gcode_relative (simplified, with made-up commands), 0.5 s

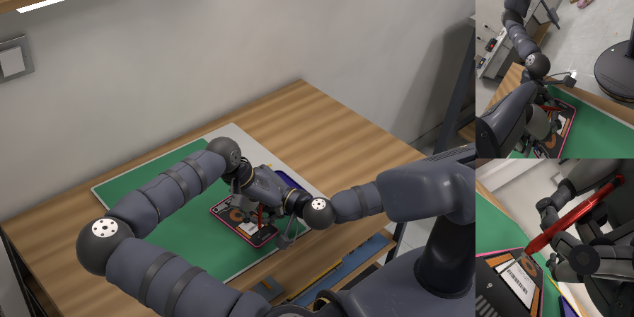R 609 68 836, 73 25 -64, 46 51 72, 0, tips 35 65 102, 21 42 64, 5 40 64, -10 38 59, -22 38 55. L 474 78 859, 8 10 -99, 23 97 11, 0, tips 17 -37 106, 19 -57 108, 6 -44 64, -11 -43 57, -22 -41 52. Base. Camera -283 470 1796, 69 -31 -66, -39 -92 2

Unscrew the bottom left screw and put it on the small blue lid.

T2 G91 G1 X0.1 Y-1.1 Z-1.9 A-0.3 B0.2 C-14.4 S0.0
T2 M100 (thumb) 0.6 0.9 0.9
T2 M100 (middle) 0.0 0.0 1.2
T2 M100 (ring) 0.2 1.2 1.2
